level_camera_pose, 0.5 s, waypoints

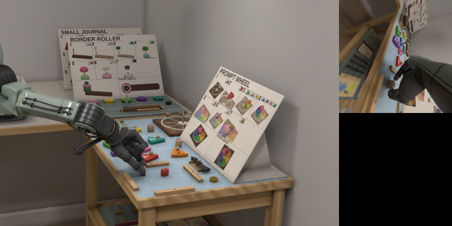R -61 659 1606, 66 75 -3, 5 0 100, 18, tips 19 30 149, 20 82 150, 8 52 89, -13 48 80. Base. Camera 690, 1 29 96, 100 -4 0
R485665652566575497505500600018t500500500i500500500m500500500r500500500 B500500500

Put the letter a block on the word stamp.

R485666651566575497505500600000t500509500i501488500
